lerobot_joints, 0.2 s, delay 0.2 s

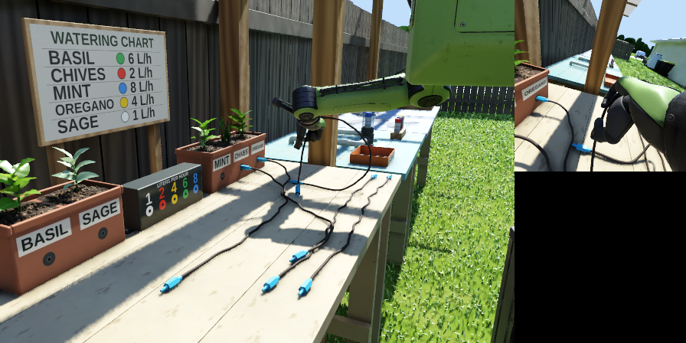R joints -12 57 98 -90 123, 375 -612 125, 26 -35 -90, -30 -92 27, 13, tips 17 27 107, 17 68 108, 6 43 74, -10 40 66. Torso joints 815. Base. Camera 157 574 370, 28 -92 -26, -96 -29 0
{"j1.pos": -11.8, "j2.pos": 57.0, "j3.pos": 98.1, "j4.pos": -89.8, "j5.pos": 123.2, "grip.pos": 14, "thumb_x.pos": 17.2, "thumb_y.pos": 27.3, "thumb_z.pos": 106.7, "index_x.pos": 17.1, "index_y.pos": 67.6, "index_z.pos": 108.1, "middle_x.pos": 6.2, "middle_y.pos": 43.5, "middle_z.pos": 74.3, "ring_x.pos": -10.2, "ring_y.pos": 40.3, "ring_z.pos": 66.0, "t1.pos": 815.0, "forward.pos": 0.0, "left.pos": 0.0, "turn_left.pos": 0.0}

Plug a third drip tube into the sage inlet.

{"j1.pos": -11.4, "j2.pos": 55.0, "j3.pos": 95.3, "j4.pos": -86.6, "j5.pos": 122.8, "grip.pos": 14, "thumb_x.pos": 17.2, "thumb_y.pos": 26.8, "thumb_z.pos": 106.8, "index_x.pos": 17.4, "index_y.pos": 68.3, "index_z.pos": 108.1, "middle_x.pos": 6.2, "middle_y.pos": 43.5, "middle_z.pos": 74.5, "ring_x.pos": -10.2, "ring_y.pos": 40.3, "ring_z.pos": 66.3, "t1.pos": 815.1, "forward.pos": 0.1, "left.pos": 0.0, "turn_left.pos": 0.0}
